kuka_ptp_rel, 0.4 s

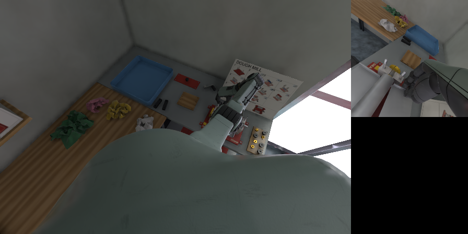R joints 61 49 37 28 -95 -100, 453 -496 909, -14 -4 -99, 74 66 -13, 0, tips 20 47 149, 34 61 150, 12 65 150, -13 52 68. Torso joints 739. Base. Camera 89 -22 1699, 43 -15 -89, -34 -94 0

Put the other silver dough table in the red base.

PTP_REL {A1 0.05, A2 0.76, A3 -2.58, A4 -0.07, A5 1.52, A6 -0.86}
SET_index({index_x -1.2, index_y -3.6, index_z -2.3})
SET_middle({middle_x 0.9, middle_y 1.1, middle_z -0.1})
